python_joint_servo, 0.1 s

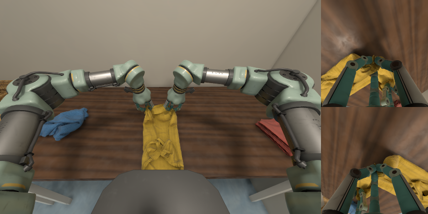R joints 101 25 -96 96 -118 89 50, 565 -61 900, 26 14 -96, -97 9 -25, 1, tips 0 -3 146, 6 6 148, -12 7 144. L joints 98 27 -92 97 -122 93 45, 567 77 900, 26 -13 -96, 97 6 25, 4, tips 0 8 147, 9 -6 147, -10 -6 146. Torso joints 248. Base. Head 0 40. Camera 112 0 1293, 76 0 -65, 0 -100 0
right.servo_j([1.760, 0.444, -1.673, 1.683, -2.068, 1.559, 0.866])
right.gripper.move(0.001)
right.move_thumb(0.000, -0.003, 0.146)
right.move_index(0.006, 0.006, 0.148)
right.move_middle(-0.012, 0.007, 0.144)
left.servo_j([1.716, 0.478, -1.609, 1.692, -2.135, 1.631, 0.782])
left.gripper.move(0.004)
left.move_thumb(0.000, 0.008, 0.147)
left.move_index(0.009, -0.006, 0.147)
left.move_middle(-0.010, -0.006, 0.146)
torso.move(0.248)
base.move(0.000, 0.000, 0.000)
head.move(0.000, 0.699)

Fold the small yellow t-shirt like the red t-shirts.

right.servo_j([1.762, 0.445, -1.673, 1.687, -2.069, 1.560, 0.869])
right.gripper.move(0.044)
right.move_thumb(0.000, 0.028, 0.122)
right.move_index(-0.032, -0.018, 0.107)
right.move_middle(0.022, -0.013, 0.115)
left.servo_j([1.718, 0.479, -1.609, 1.697, -2.136, 1.632, 0.786])
left.gripper.move(0.043)
left.move_thumb(0.000, -0.025, 0.122)
left.move_index(-0.028, 0.016, 0.110)
left.move_middle(0.027, 0.016, 0.111)
base.move(-0.003, 0.000, 0.000)
